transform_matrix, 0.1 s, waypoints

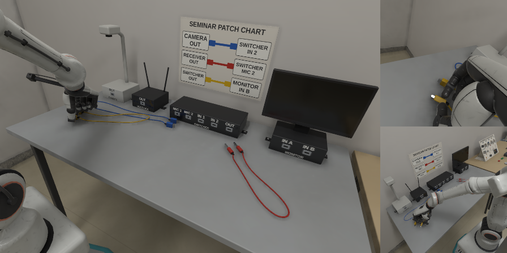R 440 327 12, -11 17 -98, 76 65 2, 2, tips 24 48 154, 26 82 157, 9 62 105, -14 57 93, -30 56 84. Base. Camera 41 -487 467, 73 45 -51, 56 -83 6
matrix: -0.636 0.763 -0.113 0.440 0.744 0.646 0.172 0.327 0.204 0.025 -0.979 0.012; gripper: 0.002; thumb: 0.024 0.048 0.154; index: 0.026 0.082 0.157; middle: 0.009 0.062 0.105; ring: -0.014 0.057 0.093; little: -0.030 0.056 0.084
base: 0.000 0.000 0.000

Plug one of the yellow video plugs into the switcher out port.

matrix: -0.617 0.759 -0.207 0.436 0.760 0.643 0.092 0.323 0.203 -0.100 -0.974 0.014; gripper: 0.001; thumb: 0.025 0.050 0.154; index: 0.026 0.080 0.155; ring: -0.014 0.057 0.094; little: -0.030 0.055 0.085
